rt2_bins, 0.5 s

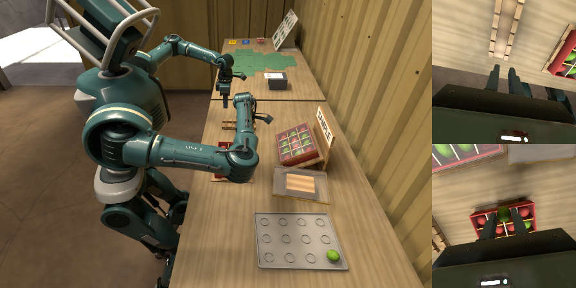R 460 -14 110, 16 -5 -99, -25 -97 1, 32. L 419 297 140, -1 -1 -100, -24 -97 1, 20. Base. Camera 224 -758 746, 10 78 -62, 99 -16 -4

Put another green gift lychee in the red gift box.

0 117 155 92 128 128 128 186 128 128 128 128 128 128 209 128 128 128
